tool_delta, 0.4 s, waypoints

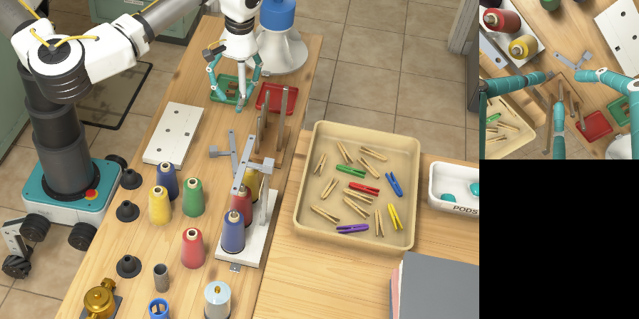R 21 950 1021, 0 100 0, -18 0 98, 44, tips 0 -27 200, 25 15 200, -25 15 200. Base. Camera 1214, 2 75 66, 100 -3 0

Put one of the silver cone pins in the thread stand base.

R430542557500499490488t500503500i496498500m504498500 B500500500
